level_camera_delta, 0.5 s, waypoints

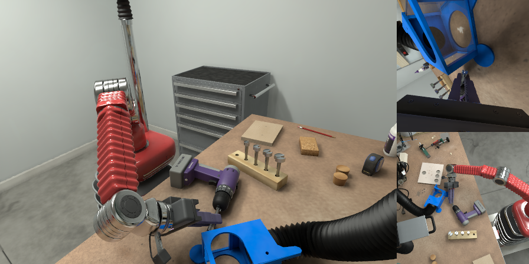R 20 495 451, 67 58 46, -72 65 24, 11. Camera 524, -2 45 89, 100 5 0

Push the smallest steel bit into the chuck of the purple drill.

R499500494500500500489
